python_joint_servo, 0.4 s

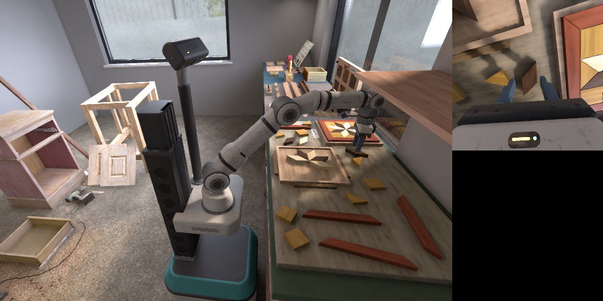R joints -18 42 53 0 86 27, 693 202 74, -1 0 -100, 16 99 0, 52. Torso joints 248. Base. Camera 247 -729 630, -15 83 -54, 99 14 -5
arm.servo_j([-0.307, 0.730, 0.924, 0.006, 1.500, 0.466])
arm.gripper.move(0.052)
torso.move(0.248)
base.move(0.000, 0.000, 0.000)

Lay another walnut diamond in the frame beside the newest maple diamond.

arm.servo_j([-0.307, 0.750, 0.886, 0.006, 1.515, 0.473])
